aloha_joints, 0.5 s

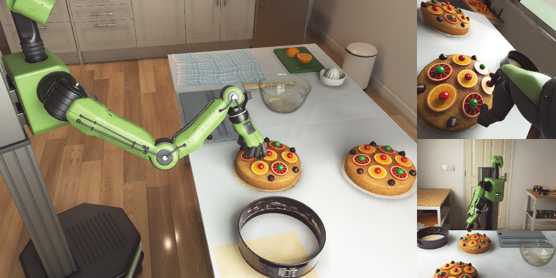R joints 44 35 82 -114 63, 556 -481 89, 5 13 -99, 11 -99 -13, 30, tips 16 16 107, 16 78 107, 6 43 74, -10 40 66. Torso joints 537. Base. Camera -135 -1207 907, 46 65 -61, 82 -58 0
[0.769, 0.615, 1.436, -1.995, 1.099, 0.31, 0.016, 0.016, 0.107, 0.016, 0.078, 0.107, 0.006, 0.043, 0.074, -0.010, 0.040, 0.066, 0.537, 0.000, 0.000, 0.000]

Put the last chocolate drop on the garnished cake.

[0.668, 0.529, 1.669, -1.997, 0.868, 0.31, 0.015, 0.016, 0.107, 0.016, 0.078, 0.107, 0.006, 0.043, 0.074, -0.010, 0.040, 0.066, 0.537, 0.000, 0.000, 0.000]
